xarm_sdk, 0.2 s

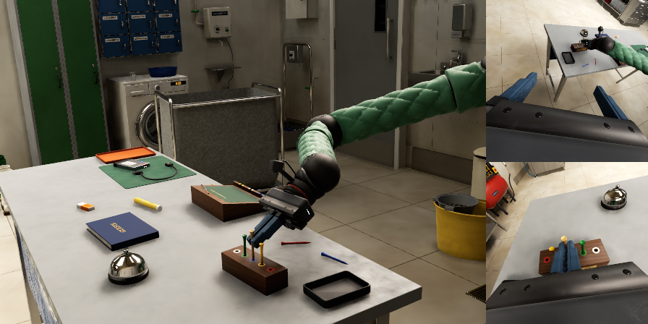R 987 -291 82, 87 -4 -49, -4 -100 1, 4. L 610 130 301, 68 -52 -51, -59 -81 5, 110. Camera 1591 465 511, -59 -76 -26, -78 62 -5
right.set_servo_cartesian([987.0, -291.2, 82.4, 179.4, -60.8, -1.6])
right.set_gripper_position(32)
left.set_servo_cartesian([610.3, 129.9, 301.4, 174.4, -59.1, -31.1])
left.set_gripper_position(850)

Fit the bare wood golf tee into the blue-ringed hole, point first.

right.set_servo_cartesian([986.8, -292.0, 76.7, 179.4, -60.7, -1.6])
right.set_gripper_position(0)
